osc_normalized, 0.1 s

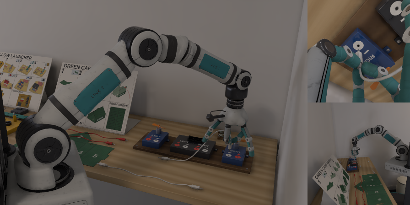R 721 106 90, 2 4 -100, 82 57 4, 6, tips 0 -10 133, 90 -29 145, 7 9 133, -7 9 133, -89 -29 145. Base. Camera 42 -788 617, 36 87 -33, 93 -37 3

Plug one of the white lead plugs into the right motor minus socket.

[-0.001, 0.002, -0.017, 0.000, 0.000, 0.000, 1.00, 0.000, 0.000, 0.000, 0.000, 0.000, 0.000, 0.000, 0.000, 0.000, 0.000, 0.000, 0.000, 0.000, 0.000, 0.000, 0.000, 0.000, 0.000]
